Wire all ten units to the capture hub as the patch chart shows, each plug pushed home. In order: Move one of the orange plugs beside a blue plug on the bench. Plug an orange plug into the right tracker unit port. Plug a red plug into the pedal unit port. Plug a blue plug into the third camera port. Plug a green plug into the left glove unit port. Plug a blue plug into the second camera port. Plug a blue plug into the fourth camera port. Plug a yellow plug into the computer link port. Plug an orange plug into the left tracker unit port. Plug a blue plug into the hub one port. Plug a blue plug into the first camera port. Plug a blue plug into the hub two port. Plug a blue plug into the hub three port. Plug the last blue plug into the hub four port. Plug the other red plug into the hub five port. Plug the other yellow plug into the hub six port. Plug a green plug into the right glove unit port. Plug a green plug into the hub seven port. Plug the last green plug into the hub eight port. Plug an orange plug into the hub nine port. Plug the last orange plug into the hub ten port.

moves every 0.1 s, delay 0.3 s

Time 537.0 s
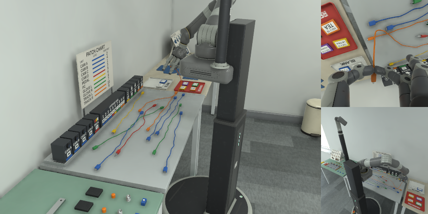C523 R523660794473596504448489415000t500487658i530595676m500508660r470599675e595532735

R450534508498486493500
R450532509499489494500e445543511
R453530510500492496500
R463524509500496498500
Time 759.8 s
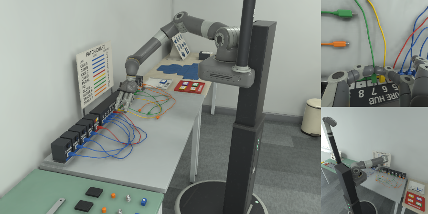C523 R449689687486597480475477406000t500487658i530606670m500508660r470606670e535561718

R499502503496497495500
R498503505494495493500
R497504505493495493500m500496498
R496504504495496494500t500503499i500497502m500495497r500497502
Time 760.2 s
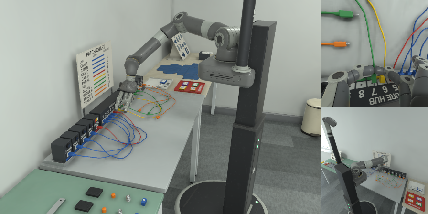C523 R449689688490597478476476406000t500487658i530606670m500508660r470607670e534564718

R497504503496497495500t500503498i500494503m500494496r500494503
R497503501497498497500t500504498i500493504m500493496r500493504
R496503501499499499500i500493504m500492495r500493503
R497503499t500503499i500495503m500495497r500494503
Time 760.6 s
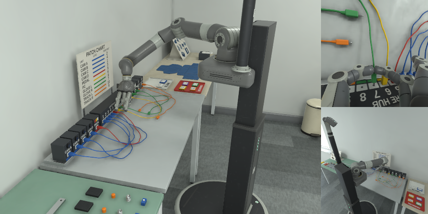C523 R448691689501595469480470407000t500487658i530604672m500508660r470604672e530571715

R497503499t500502499i500499500m500497498r500499500
R498502500i500505498r500505498
R498500502i500507496r500507496
R497498501503501503500i500507496r500507497
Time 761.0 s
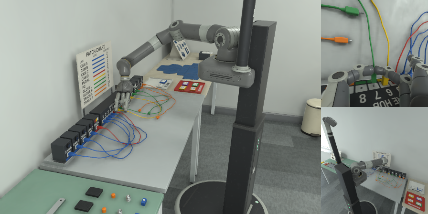C523 R446692689502595468481469407000t500487658i530597675m500508660r470597675e528574714

R496497499508502509500m500496498r500504498
R496496498511503513500t500503498i500501500m500495497r500501500e513478510
R495495498509502513500i500496502m500494496r500496502e512480508
R494496498506501510500t500504498i500493504m500493496r500495503
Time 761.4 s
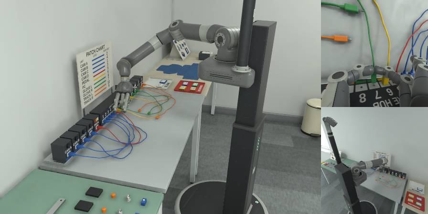C523 R446692689496596473481473406000t500487658i530605671m500509660r470605671e530570715

R494497499t500505497m500492496r500495503
R494498500501500502500i500494503r500495502
R493498502
R492498502i500497501r500497501
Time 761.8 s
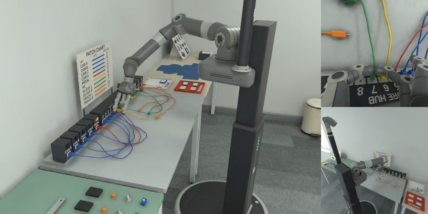C523 R444691688483597483481480404000t500486658i530600674m500508660r470601674e533564717

R491498502i500498501r500497501
R491498502
R491498501
hold
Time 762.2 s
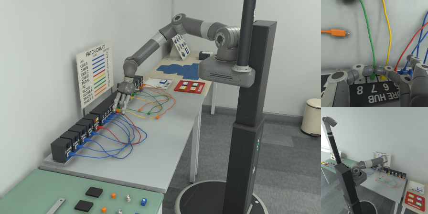C523 R443691689482597483481480404000t500486658i530595676m500509660r470597675e532564717

hold
R497498501i500502499m500493496r500502500
R501499500t500501498i500513493m500499498r500510495
Rt500496499i500524485m500507499r500520489
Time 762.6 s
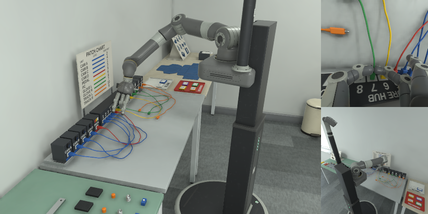C523 R442691689482597483481480404000t500485659i530595676m500508660r470595676e532565716

Rt500494500i500522486m500510500
Rt500494500i500516489m500510501r500516489
R501498500i500510492m500505501r500510492
R506487500500496500500t500498500i500505496r500508493
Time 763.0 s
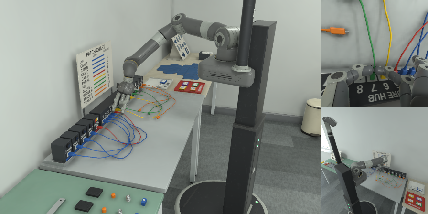C523 R443691689482597483482480404008t500483658i530615664m500513659r470613667e532564717

R512477500500490500500r500505495e513485507
R523478503502478499500r500503497e520489511
R532486506503467499500e520492511
R537492507503460499500e518491509
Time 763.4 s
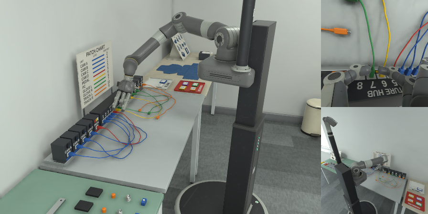C523 R445685689483597482489480403016t500479658i530624658m500518660r470623659e535560718

R538494507504457499500e515491507
R539499506504456500500
R539505506504456501500
R537509507503459501500
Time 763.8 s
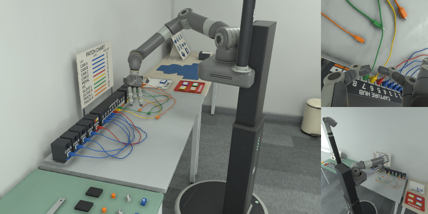C523 R461681692494598481545486412016t500479658i530625657m500518660r470624657e544556723

R533510506503464501500e510497504
R526509505502472501500e510498504
R520507503501480501500e506498502
R514505503501489500500e506498502
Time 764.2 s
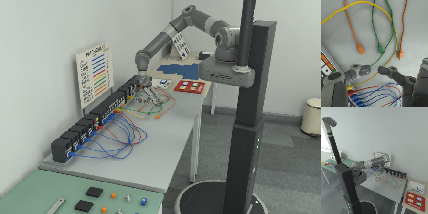C523 R477684695502599486589492455016t500479658i530625657m500518660r470624657e550552725

R508503501501496500500
R504502500
R502501500
hold
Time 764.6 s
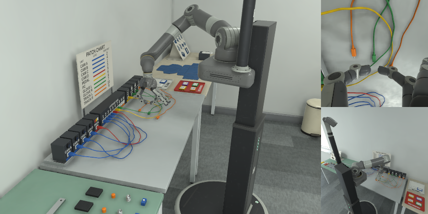C523 R484686696503599488596494474016t500479658i530625657m500518660r470624657e552552726

hold
R501510504500502500500
R502521508
R503528507500502500500
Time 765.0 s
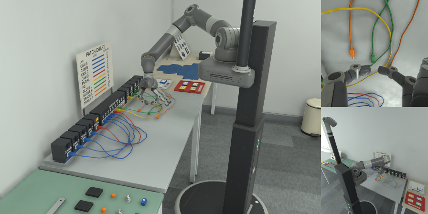C523 R485687696503599488596494474016t500479658i530625657m500518660r470624657e552552726

R501530505
R501524502
R500515500e499513501
R500508500
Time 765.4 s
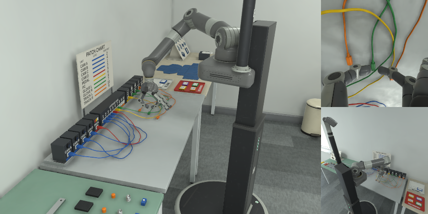C523 R485698699503599488595493471016t500479658i530625657m500518660r470624657e551560727

R500504499
R500503498
hold
hold
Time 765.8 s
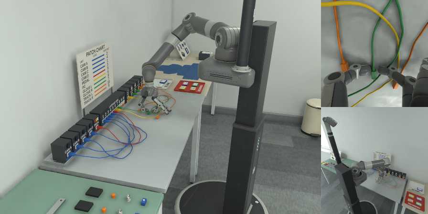C523 R485703699503599488595494471016t500479658i530625657m500518660r470624657e550564727

hold
R500500497
R500499494
R499499494
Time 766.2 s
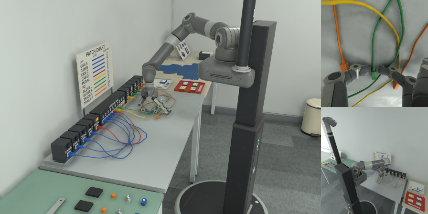C523 R485703699503599488595494471016t500479658i530625657m500518660r470624657e550564727

R499500495
hold
R500502499
R500502500
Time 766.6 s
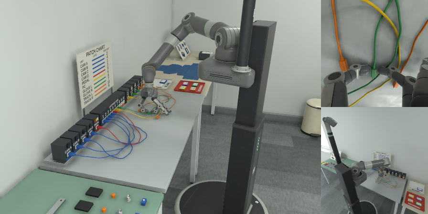C523 R485703697503599488595494471016t500479658i530625657m500518660r470624657e549563726

hold
hold
Rt500500501
hold
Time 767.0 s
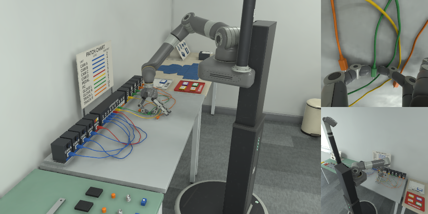C523 R485703697503599488595494471016t500479657i530625657m500518660r470624657e548563726

hold
R503500504
R505499508
R505499510500501500500
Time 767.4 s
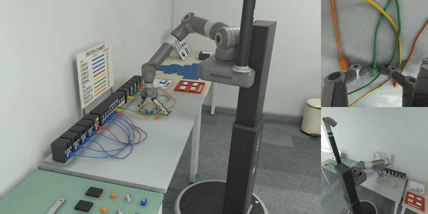C523 R485703697503599488595494471016t500479658i530625657m500518660r470624657e548563726

R503500508
R501501504500501500500
R500502501
hold
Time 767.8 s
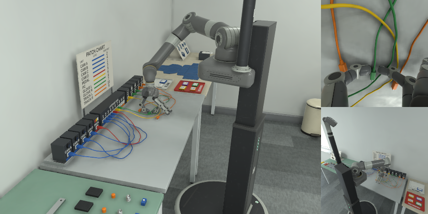C523 R487703700503599488595494470016t500479658i530625657m500518660r470624657e551563727

hold
Rt500499500
hold
hold
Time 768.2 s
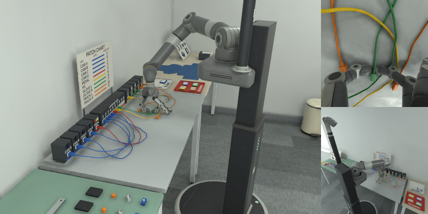C523 R486703700502599488595494469015t500480658i530625657m500518660r470624657e551563727

Rt500504501m500495500
hold
Rt500504501m500495500
Rt500504500m500495500
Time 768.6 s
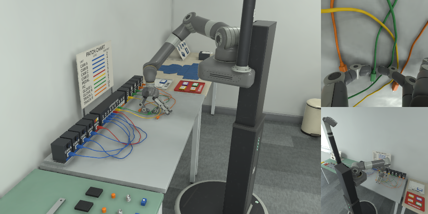C523 R487703700502599489595494469014t500480657i530625657m500517660r470624657e551563727

Rt500504500m500495500
Rm500495500
Rt500504500m500495500
Rt500500499m500498499
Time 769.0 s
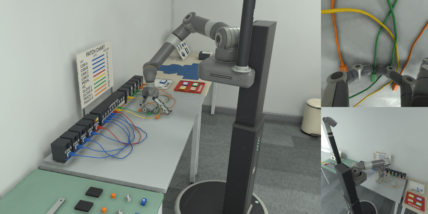C523 R486703701502599489595494469003t500485658i530625657m500511660r470624657e551563727

Rt500502499i500498501m500495497r500497503
Rt500503498i500495504m500494496r500494505
R502500505500501500500i500494505r500493506
R505499515500504500500i500492506r500492506
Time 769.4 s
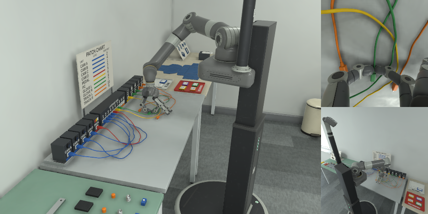C523 R487703701502599488595494469000t500486658i530624658m500509661r470624657e551563727

R506492519500506500500i500492506r500492506
R505481515500505500500t500502499i500492506m500495498r500492506e517488505
R502473501500505500500i500492505m500496498r500493505
R498471483499508498500i500494504
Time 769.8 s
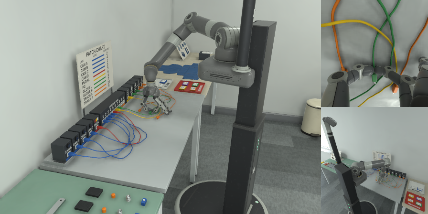C523 R488702706502599488593494464000t500486657i530615665m500508660r470615665e554562728

R493472468499516497500i500495503
R491477458498526497500t500503499i500496503m500495497r500497501
R491480454498531497500i500496502r500497501e491488494
R491481454498532497500i500498501r500497501e490492494
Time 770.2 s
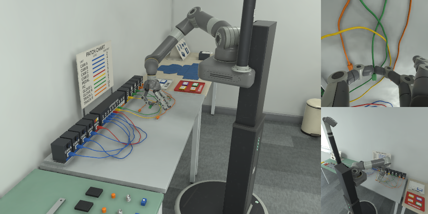C523 R487689700502599487586492450000t500486657i530607670m500508660r470608670e556553727

R488483457497534497500r500499501
R484485461496535498500i500501499m500494497
R477490472496536498500t500504498i500499500r500498501
R468497490495537499500i500497502m500493496r500496502e490511498
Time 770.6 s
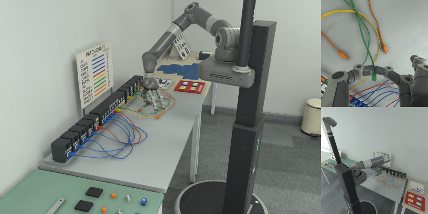C523 R483681680498599484551487415000t500486658i530604672m500508660r470605671e551548724

R461504507495536500500i500495503m500492496r500494503e493518501
R460510522496530500500i500494503r500494503e494522502
R463514531497522500500i500494503r500494503e494525502
R469517537498513501500t500505498e495527502
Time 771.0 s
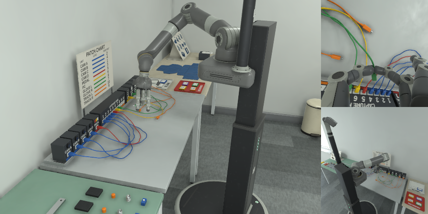C523 R469679673490598481498481402000t500487658i530602673m500508660r470602673e545551723

R476517537500506501500i500497501r500497501e498524502
R484513531r500498501e498519501
R490509522t500505497m500492495e498512500
R494506514t500504498m500493496e499508500
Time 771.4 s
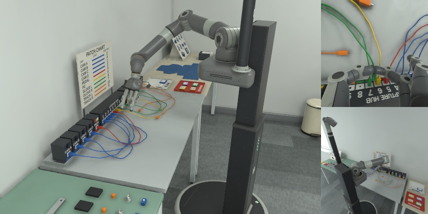C523 R455686688486597480475477406000t500487658i530596676m500508660r470596676e543562723

R496504509t500503498i500501500m500495497r500501500e500505500
R498502505500501500500t500502499i500505498m500496498r500505498e498501499
Ri500508496r500508496e498499499
Ri500508496r500508496
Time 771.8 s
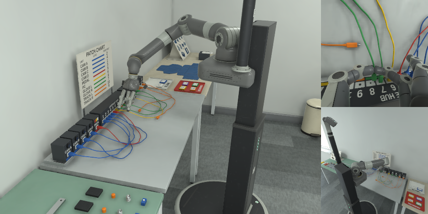C523 R452689695486597481475478406000t500487658i530595676m500508660r470595676e542567723

Ri500507496r500507496
hold
hold
hold
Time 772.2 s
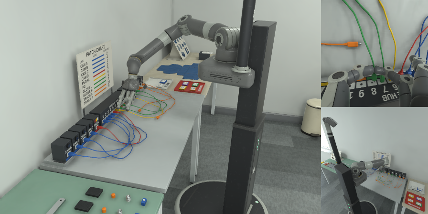C523 R451689695486597481474478406000t500487658i530604672m500508661r470604672e542566723

hold
R500501502500499502500i500501500r500501499
R500502504500498503500
R500502505500497503500
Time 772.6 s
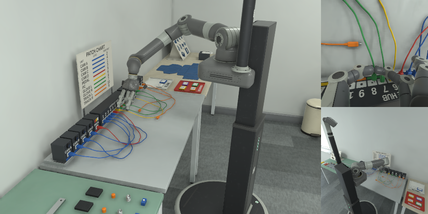C523 R451689695486597481474478406000t500487658i530606670m500508661r470606671e542566723

R499502505500498503500
R498503504500499503500
R498503503500499502500
R497503502
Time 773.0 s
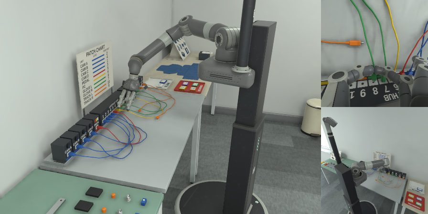C523 R451690697482596480479477405000t500487658i530607670m500508661r470607670e544568724

R497503500
R497503499
R497502500
R498500501
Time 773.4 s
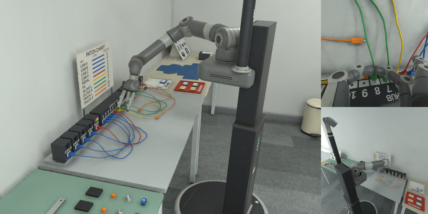C523 R450691698481596480480476405000t500487658i530607670m500508661r470607670e544569724

R498499500
R497498498500499500500
R496499496t500503498m500495497
R495499496500499501500i500497501m500494497r500497502
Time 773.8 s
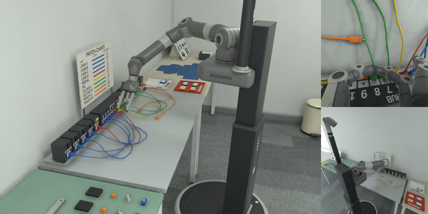C523 R449692698481596480480476405000t500487658i530607670m500508661r470607670e543570724

R494499497t500504497i500495503m500493496r500494503
R493499499t500505497i500493504r500493504
R493499500500499500500i500493504m500492495r500493504
R492498501r500494503
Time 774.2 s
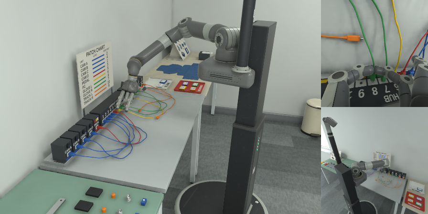C523 R448691697481596480481476405000t500486658i530604671m500508660r470604671e542570723

R491497502i500496502
R490498503i500497501r500497501
R489498503r500498501
R491498502
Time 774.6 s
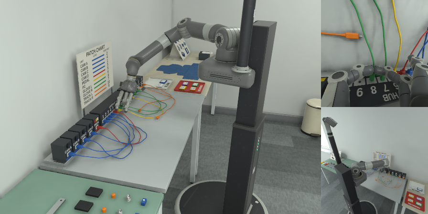C523 R446691696481596479482476405000t500486658i530598675m500508660r470597675e541571722

hold
R492498502
hold
hold
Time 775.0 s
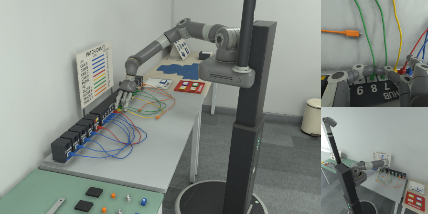C523 R445691697482596479482476405000t500486659i530595676m500508660r470595676e540571722

R497499501i500502499m500493496r500502499
R501500500t500501498i500512494m500499498r500513494
Rt500496499i500520488m500507499r500520488
Rt500493500i500525484m500510500r500521487
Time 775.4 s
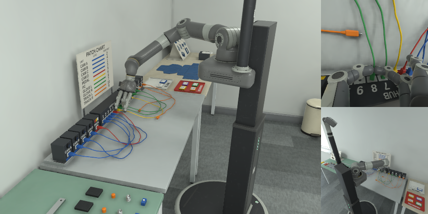C523 R445691697481596479482476405000t500486659i530595676m500508660r470595676e540571722

R500499499t500493500i500518487m500510501r500516489
R501498499i500510492m500506501r500512491
R504488500500498500500t500498500i500503497m500502500e505494503
R508478500501494500500i500504496e510486505
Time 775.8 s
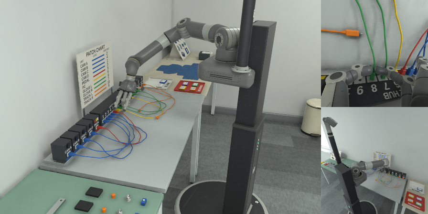C523 R445691697481596479482476405013t500481658i530622660m500516660r470619662e540571722

R518478501502481499500e511484505
R526483502503468499500t500501500e509486504
R529488503503462499500e510489504
R531490503503460499500
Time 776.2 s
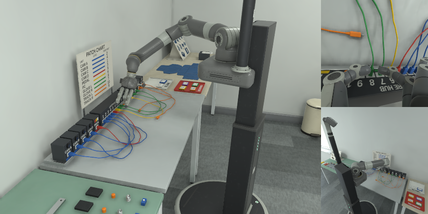C523 R450684697484596479496478403017t500478658i530622660m500518660r470624658e544566724

R532494503503459499500i500505496
R532499503504459500500
R532503503504460501500i500503497e507491502
R533506504503461501500e509494503
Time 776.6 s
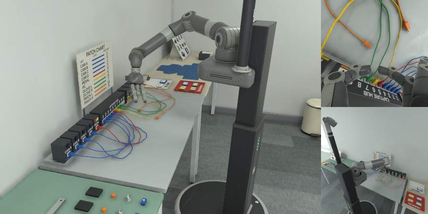C523 R464679699497598479553483417016t500479658i530622659m500518660r470624658e548559726

R528508503502470501500i500499501
R521507502502482501500
R515505502501492500500
R509502501501498500500
